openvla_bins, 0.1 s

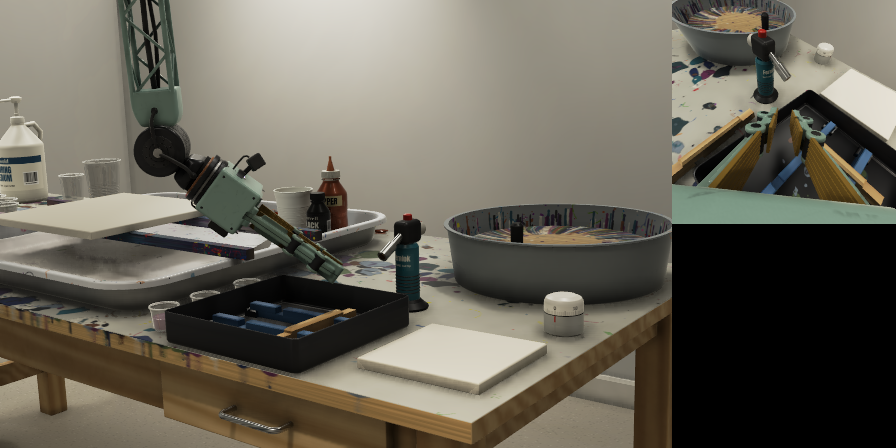R -16 71 1596, 80 58 15, 4 20 -98, 24. Base. Camera 1236, -4 -98 -18

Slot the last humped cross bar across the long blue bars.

125 125 140 128 140 131 35 128 128 128
